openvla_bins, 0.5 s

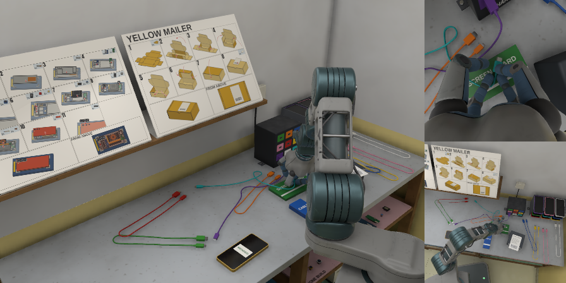R 292 130 1489, -5 56 82, 79 53 -32, 29, tips 0 -30 158, 12 0 158, 0 18 158, -18 0 158. Base. Camera 854, -1 -88 -47

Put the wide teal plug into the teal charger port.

125 132 130 128 128 128 48 128 128 128 128 128 128 128 129 128 127 128 128 128 128 128
